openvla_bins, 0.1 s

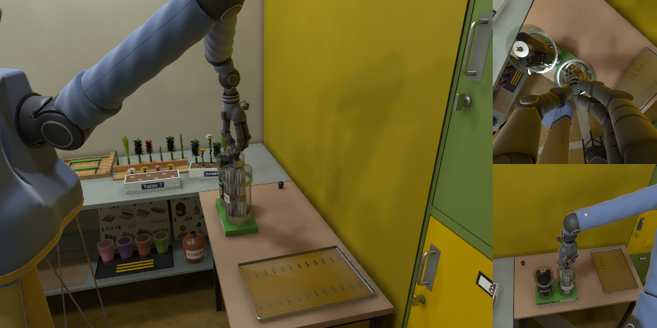R -40 -66 1390, 7 90 43, 69 27 -67, 5, tips 0 -14 176, 15 14 178, -15 14 178. Base. Camera 1603, -2 -92 -39

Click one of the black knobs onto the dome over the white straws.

128 130 129 128 128 128 7 128 128 128 128 128 128 128 127 128 128 128 128
